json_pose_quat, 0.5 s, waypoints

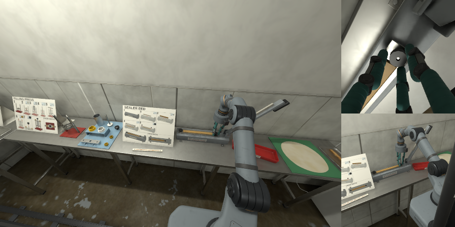R 678 -95 89, -1 0 -100, -21 -98 0, 35. Camera 25 180 775, 77 10 -63, 13 -99 0
{"arm": {"position": [0.678, -0.095, 0.089], "rotation": [0.000, -0.994, 0.106, 0.003], "gripper": 0.035}}

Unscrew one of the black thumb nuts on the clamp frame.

{"arm": {"position": [0.678, -0.096, 0.089], "rotation": [0.000, -0.999, -0.036, 0.003], "gripper": 0.022}}
